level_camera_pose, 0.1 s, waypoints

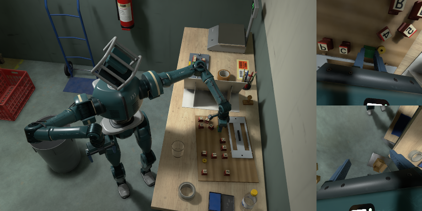R -313 1214 707, 0 100 0, 90 0 43, 110. L 374 1494 1066, 0 100 0, 7 0 100, 25. Base. Camera 1560, -2 76 65, 100 3 0
R422804427500600500590500543110 L593873517500600500507500600025 B500500500

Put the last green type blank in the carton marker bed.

L594856521500600500506500600000
